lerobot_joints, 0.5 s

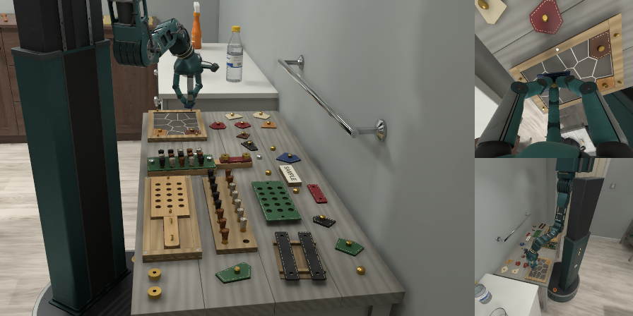R joints -106 4 93 -24 -65 -142, 17 378 85, 1 -1 -100, -32 -95 0, 7, tips 0 -11 153, 11 6 152, -10 6 152. Torso joints 762. Base. Camera 821 -853 576, -40 81 -43, 89 46 5
{"j1.pos": -105.6, "j2.pos": 4.2, "j3.pos": 92.9, "j4.pos": -23.7, "j5.pos": -64.7, "j6.pos": -142.2, "grip.pos": 5, "thumb_x.pos": 0.0, "thumb_y.pos": -11.4, "thumb_z.pos": 152.8, "index_x.pos": 10.9, "index_y.pos": 6.3, "index_z.pos": 152.4, "middle_x.pos": -10.4, "middle_y.pos": 6.0, "middle_z.pos": 152.3, "t1.pos": 761.8, "forward.pos": 0.0, "left.pos": 0.0, "turn_left.pos": 0.0}

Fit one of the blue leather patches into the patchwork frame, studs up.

{"j1.pos": -103.0, "j2.pos": 11.7, "j3.pos": 74.3, "j4.pos": -12.0, "j5.pos": -47.5, "j6.pos": -161.0, "grip.pos": 0, "thumb_x.pos": 0.0, "thumb_y.pos": -3.7, "thumb_z.pos": 149.0, "index_x.pos": 3.9, "index_y.pos": 1.3, "index_z.pos": 148.4, "middle_x.pos": -2.8, "middle_y.pos": 0.9, "middle_z.pos": 148.2, "t1.pos": 761.9, "forward.pos": 0.0, "left.pos": 0.0, "turn_left.pos": 0.0}
